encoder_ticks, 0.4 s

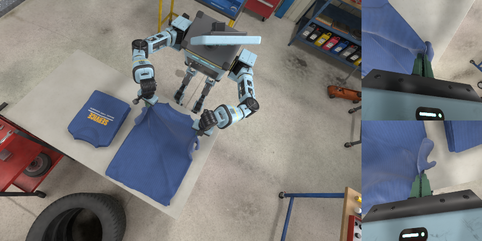R joints 128 23 -83 68 -87 102 -129, 616 -157 1045, 4 0 -100, -8 -100 0, 3. L joints 127 27 -80 68 -89 103 -133, 622 193 1046, 5 -2 -100, -8 100 -2, 3. Torso joints 388. Base. Camera 1041 122 2043, -40 -5 -91, -46 87 15
3506,2305,1109,2821,1055,3214,579,3,3491,2351,1138,2826,1035,3221,538,3,388,0,0,2048

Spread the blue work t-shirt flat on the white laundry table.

3508,2259,1102,2705,1037,3204,502,5,3497,2295,1130,2705,1017,3212,470,1,388,-26,4,2046
